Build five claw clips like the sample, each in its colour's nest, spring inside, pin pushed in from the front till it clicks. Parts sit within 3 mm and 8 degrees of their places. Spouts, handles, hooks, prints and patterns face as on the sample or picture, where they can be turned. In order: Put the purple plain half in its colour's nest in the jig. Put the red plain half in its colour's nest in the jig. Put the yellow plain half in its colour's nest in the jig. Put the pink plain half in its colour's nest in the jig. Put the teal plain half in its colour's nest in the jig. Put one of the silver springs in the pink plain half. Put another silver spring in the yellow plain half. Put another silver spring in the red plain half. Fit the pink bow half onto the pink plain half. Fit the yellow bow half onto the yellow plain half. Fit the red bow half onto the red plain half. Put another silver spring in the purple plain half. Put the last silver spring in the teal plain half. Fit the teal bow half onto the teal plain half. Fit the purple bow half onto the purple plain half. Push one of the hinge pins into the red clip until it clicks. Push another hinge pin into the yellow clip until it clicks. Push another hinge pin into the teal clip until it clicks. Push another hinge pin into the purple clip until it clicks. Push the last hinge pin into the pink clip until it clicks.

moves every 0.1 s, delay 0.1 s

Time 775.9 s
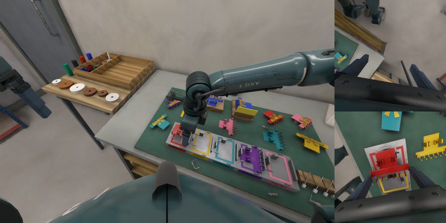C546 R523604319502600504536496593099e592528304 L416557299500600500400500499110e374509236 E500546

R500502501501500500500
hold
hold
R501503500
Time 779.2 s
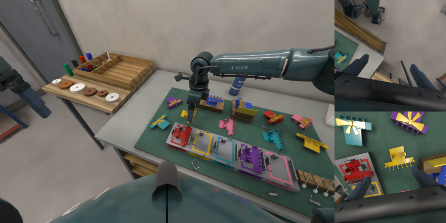C546 R531603349500600499536501593107e590532306 L416556299500600501400500499110e374509236 E500546

R503518510
R501510503
hold
hold
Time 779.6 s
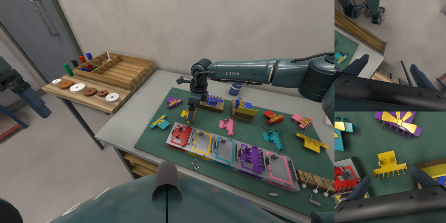C546 R533611355500600500536500593107e587537307 L416556299500600501400500499110e374509236 E500546

R499506499
R500512499
R500514499
R500511500
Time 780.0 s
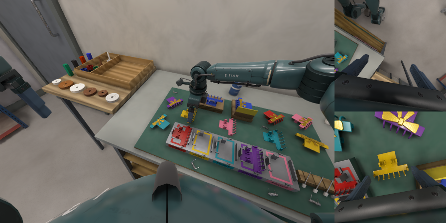C546 R533614354500600500536500593107e587538307 L416556299500600500400500499110e374509236 E500546

R500507501
R500503500500500500492
R500502500
R500501500500500500492
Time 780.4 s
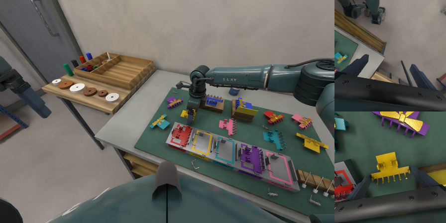C546 R532617354500600500536500593100e586540307 L416556299500600500400500499110e374509236 E500546

hold
R500501500500500500492
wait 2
R501491498
R502479494e506483497
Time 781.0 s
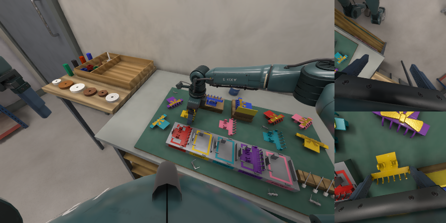C546 R533617354500600500536500593099e586540308 L416556299500600500400500499110e374509236 E500546

R503466484e515476492
R505461471501500499500
R509470457
R511483446501500499500
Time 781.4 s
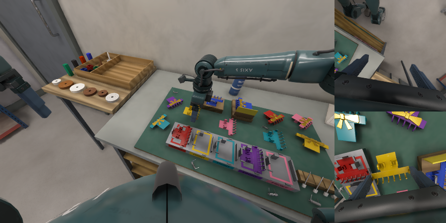C546 R535601342501600502536498593099e596529302 L416556299500600500400500499110e374509236 E500546

R512494441501500499500
R512499442501500499500
R510502451501500500500e520496483
R508504463
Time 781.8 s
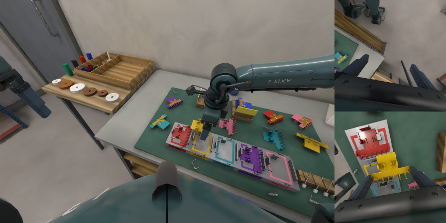C546 R540600318501600505536495593099e608526294 L416556299500600500400500499110e374509236 E500546

R505508478
R502512491
R500510497
R500505499
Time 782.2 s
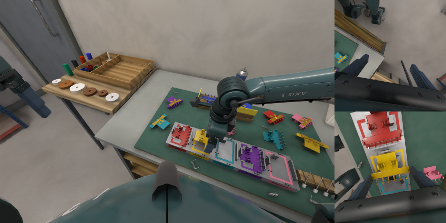C546 R541604312501600504536495593099e610527292 L416556299500600500400500499110e374509236 E500546

R500502500
hold
hold
hold
R500504500500500499500
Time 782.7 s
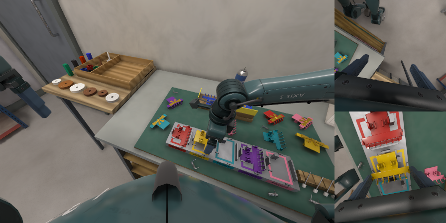C546 R541604312501600504536495593099e610528292 L416556299500600500400500499110e374509236 E500546

R499508500
R499510501
R500509502
R500507502
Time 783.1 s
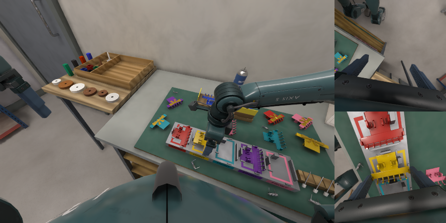C546 R541607313502600504536495593099e609529293 L416556299500600500400500499110e374509236 E500546

R500505501
R499503499499500500500
R499502499
R499502499497500501500
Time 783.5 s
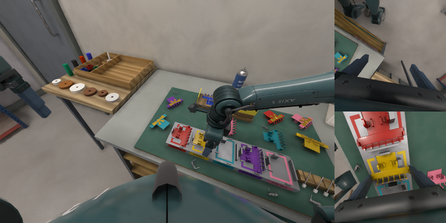C546 R541610313502600504536496593099e609531294 L416556299500600500400500499110e374509236 E500546

R500503500496500502500
R500502500497500502500
hold
hold
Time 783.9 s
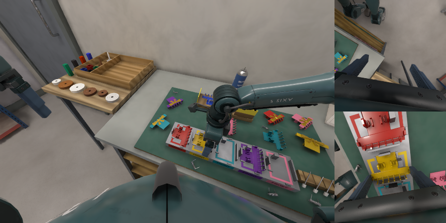C546 R541611313500600499536500593099e609532294 L416556299500600500400500499110e374509236 E500546

R500500500500500500510
R500500500500500500508
hold
hold
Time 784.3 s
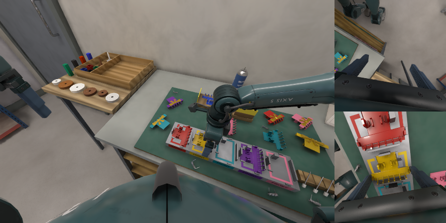C546 R541611313500600499536500593107e609532294 L416556299500600500400500499110e374509236 E500546

R500498500
R500491500
R500484500
R501482500
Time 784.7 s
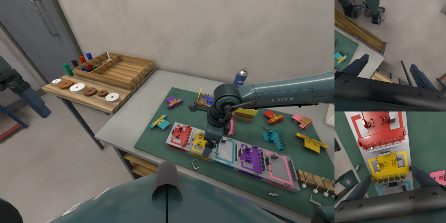C546 R541609313500600500536500593107e609531293 L416556299500600500400500499110e374509236 E500546

R503484502499500499496
R510491507499500498500
R518497514499500497500e504494495
R529500521499500496500
